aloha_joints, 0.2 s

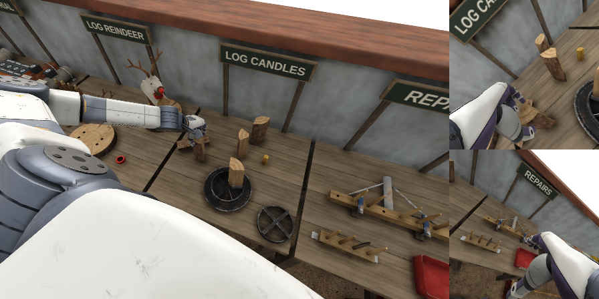R joints -24 42 29 144 45 -86 19, 356 -353 1130, 0 0 -100, 100 0 0, 96, tips 15 -12 123, 21 106 124, 4 106 125, -13 107 122, -28 104 102. L joints 31 77 -69 103 29 -31 62, 468 421 951, 0 0 -100, -100 -4 0, 34, tips 15 -13 124, 15 -80 125, 6 -43 74, -10 -40 66, -21 -39 60. Torso joints 901. Base. Head 35 55. Camera 109 41 1601, 47 33 -82, 57 -82 0
[0.534, 1.345, -1.197, 1.806, 0.505, -0.546, 1.075, 0.35, 0.015, -0.013, 0.124, 0.015, -0.080, 0.125, 0.006, -0.043, 0.074, -0.010, -0.040, 0.066, -0.021, -0.039, 0.060, -0.416, 0.735, 0.504, 2.512, 0.790, -1.506, 0.338, 1.00, 0.015, -0.012, 0.123, 0.021, 0.106, 0.124, 0.004, 0.106, 0.125, -0.013, 0.107, 0.122, -0.028, 0.104, 0.102, 0.901, 0.000, 0.000, 0.000, 0.610, 0.958]

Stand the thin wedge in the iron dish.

[0.518, 1.329, -1.196, 1.785, 0.479, -0.535, 1.090, 0.29, 0.015, -0.017, 0.124, 0.015, -0.075, 0.125, 0.006, -0.043, 0.074, -0.010, -0.040, 0.066, -0.021, -0.039, 0.059, -0.417, 0.734, 0.506, 2.512, 0.791, -1.506, 0.337, 1.00, 0.015, -0.012, 0.123, 0.021, 0.106, 0.124, 0.004, 0.106, 0.125, -0.013, 0.107, 0.122, -0.028, 0.104, 0.102, 0.901, 0.000, 0.000, 0.000, 0.610, 0.958]
